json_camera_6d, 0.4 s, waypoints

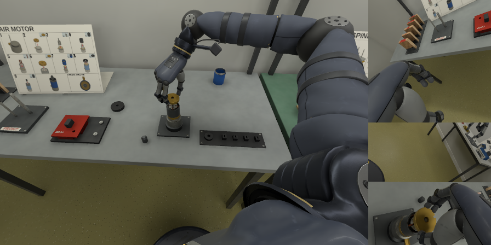R -42 -88 551, -2 64 77, -72 52 -46, 42, tips 14 16 124, 23 73 126, 6 73 125, -10 43 56, -22 42 51. L -568 175 252, 1 64 77, 52 65 -55, 56, tips 15 -11 124, 24 -82 126, 7 -82 125, -10 -41 66, -21 -39 59. Base. Head -31 50. Camera 528, 0 -64 -76
{"right": {"position": [-0.042, -0.088, 0.551], "rotation": [0.694, 0.563, -0.449, -0.719, 0.521, -0.460], "gripper": 0.042, "thumb": [0.014, 0.016, 0.124], "index": [0.023, 0.073, 0.126], "middle": [0.006, 0.073, 0.125], "ring": [-0.010, 0.043, 0.056], "little": [-0.022, 0.042, 0.051]}, "left": {"position": [-0.568, 0.175, 0.252], "rotation": [0.853, -0.404, 0.330, 0.522, 0.652, -0.550], "gripper": 0.056, "thumb": [0.015, -0.011, 0.124], "index": [0.024, -0.082, 0.126], "middle": [0.007, -0.082, 0.125], "ring": [-0.010, -0.041, 0.066], "little": [-0.021, -0.039, 0.059]}, "base": [0.000, 0.000, 0.000], "head": [-0.545, 0.870]}

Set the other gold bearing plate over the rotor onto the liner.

{"right": {"position": [-0.041, -0.077, 0.564], "rotation": [0.695, 0.563, -0.448, -0.719, 0.521, -0.460], "gripper": 0.027, "thumb": [0.015, 0.034, 0.121], "index": [0.023, 0.065, 0.124], "middle": [0.006, 0.065, 0.123], "ring": [-0.011, 0.043, 0.056], "little": [-0.021, 0.041, 0.051]}, "left": {"position": [-0.568, 0.175, 0.252], "rotation": [0.853, -0.404, 0.330, 0.522, 0.652, -0.550], "gripper": 0.056, "thumb": [0.015, -0.011, 0.124], "index": [0.024, -0.082, 0.126], "middle": [0.007, -0.082, 0.125], "ring": [-0.010, -0.041, 0.066], "little": [-0.021, -0.039, 0.059]}, "base": [0.000, 0.000, 0.000], "head": [-0.544, 0.870]}
